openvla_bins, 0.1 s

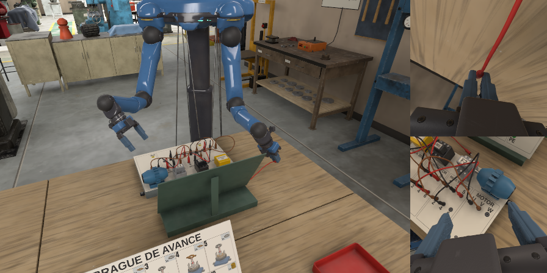R -304 27 1195, 59 78 21, -37 49 -79, 94. L 357 113 1313, 52 63 58, -64 -17 75, 10. Base. Camera 846, -2 -86 -51

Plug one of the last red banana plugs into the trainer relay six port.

128 128 128 128 128 128 255 108 128 117 112 110 132 0 128 128 128
